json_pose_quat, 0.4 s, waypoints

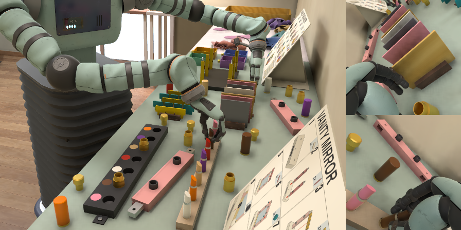R 582 107 58, 0 0 -100, 94 34 0, 8, tips 12 28 104, 21 47 106, 6 50 105. L 389 527 68, 0 0 -100, -71 70 0, 49, tips 12 -8 104, 20 -70 105, 5 -70 106. Base. Camera 1133 -500 513, -69 58 -43, 64 77 1
{"right": {"position": [0.582, 0.107, 0.058], "rotation": [0.000, -0.574, -0.819, 0.000], "gripper": 0.008, "thumb": [0.012, 0.028, 0.104], "index": [0.021, 0.047, 0.106], "middle": [0.006, 0.050, 0.105]}, "left": {"position": [0.389, 0.527, 0.068], "rotation": [0.001, 0.386, -0.922, -0.001], "gripper": 0.049, "thumb": [0.012, -0.008, 0.104], "index": [0.020, -0.070, 0.105], "middle": [0.005, -0.070, 0.106]}, "base": [0.000, 0.000, 0.000]}

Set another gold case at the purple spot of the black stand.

{"right": {"position": [0.580, 0.079, 0.098], "gripper": 0.000, "thumb": [0.013, 0.037, 0.102], "index": [0.019, 0.043, 0.104], "middle": [0.005, 0.046, 0.104]}, "left": {"gripper": 0.050}, "base": [0.000, 0.000, -0.001]}
